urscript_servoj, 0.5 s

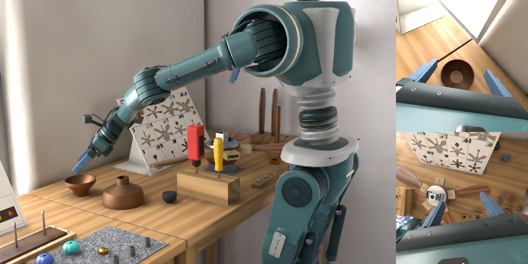R joints 62 72 -55 118 80 -83 19, 446 -298 1101, 31 14 -94, 42 -91 0, 82. L joints 66 27 -97 58 29 -61 99, 656 311 882, 54 46 -70, 64 -77 0, 110. Torso joints 503. Base. Camera -552 1388 1358, 55 -80 -23, -82 -57 -1
servoj([1.0900, 1.2480, -0.9539, 2.0672, 1.4020, -1.4498, 0.3311]) # right
rq_move(64) # right
servoj([1.1592, 0.4719, -1.6909, 1.0130, 0.5127, -1.0722, 1.7292]) # left
rq_move(0) # left
set_torso([0.503])
set_base([0.000, 0.000, 0.0000])

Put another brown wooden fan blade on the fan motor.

servoj([1.0929, 0.4164, -1.6886, 0.8927, 0.4733, -0.9958, 1.7498]) # left
set_base([0.000, 0.000, 0.0001])
